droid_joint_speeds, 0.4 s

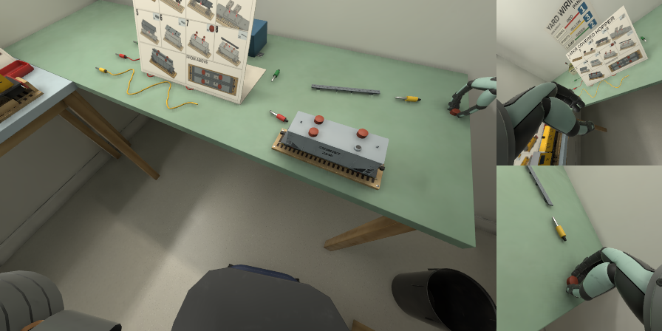R joints 71 68 -40 53 111 -69 -7, 696 -451 812, 1 0 -100, 94 35 1, 13, tips 12 24 105, 17 50 105, 3 48 105. L joints 111 124 -45 111 149 -122 74, 374 433 1148, 0 0 -100, -98 -20 0, 29, tips 13 -18 105, 18 -60 106, 4 -60 106. Torso joints 119. Base. Camera 226 16 1201, 47 14 -87, 18 -98 -6

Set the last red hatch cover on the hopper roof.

[0.14, 0.11, 0.03, 0.10, 0.11, -0.27, 0.12, 1.00, 0.000, 0.000, 0.000, 0.000, 0.000, 0.000, 0.000, 0.000, 0.000, 0.00, 0.01, 0.00, 0.00, 0.00, 0.00, -0.01, 0.63, 0.000, 0.000, 0.000, 0.000, 0.000, 0.000, 0.000, 0.000, 0.000, 0.000, 0.000, 0.000, 0.000]
